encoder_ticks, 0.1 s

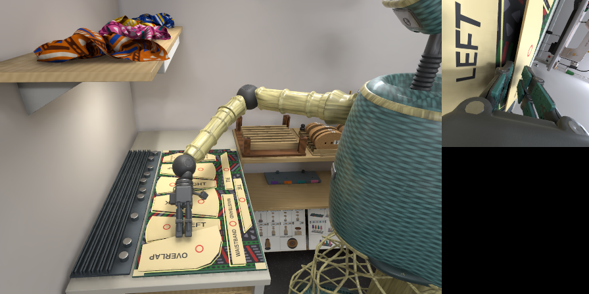R joints 85 30 74 102 -50 -37 25, 641 151 821, -25 75 -61, -19 58 79, 20. Torso joints 608. Base. Camera 374 756 1490, 21 -86 -47, -97 -24 1
3018,2390,2893,3209,1481,1628,2337,20,608,0,0,2048

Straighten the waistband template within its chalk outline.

3008,2409,2900,3206,1482,1613,2320,20,609,0,0,2048
